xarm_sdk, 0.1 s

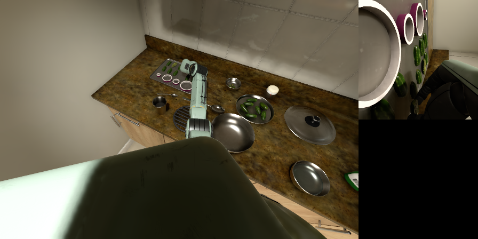R 325 835 882, 55 57 -61, -70 71 3, 8, tips 19 37 148, 21 76 150, 9 52 84, -14 49 74. Base. Head 76 58. Camera 47 68 1526, 13 51 -85, 97 -24 0
arm.set_servo_cartesian([324.7, 835.5, 882.0, 177.2, 52.1, -137.5])
arm.set_gripper_position(60)
arm.move_thumb(19.2, 36.9, 148.4)
arm.move_index(21.0, 76.3, 150.2)
arm.move_middle(8.5, 52.2, 83.7)
arm.move_ring(-13.6, 49.0, 74.1)
base.move(0.0, 0.0, 0.0)
head.move(76.1, 58.0)

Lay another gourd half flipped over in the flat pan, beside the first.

arm.set_servo_cartesian([324.1, 833.3, 908.7, 176.1, 51.9, -139.2])
arm.set_gripper_position(0)
arm.move_thumb(20.0, 42.0, 147.5)
arm.move_index(21.6, 71.2, 149.0)
arm.move_middle(8.5, 52.1, 83.4)
arm.move_ring(-13.6, 48.9, 74.1)
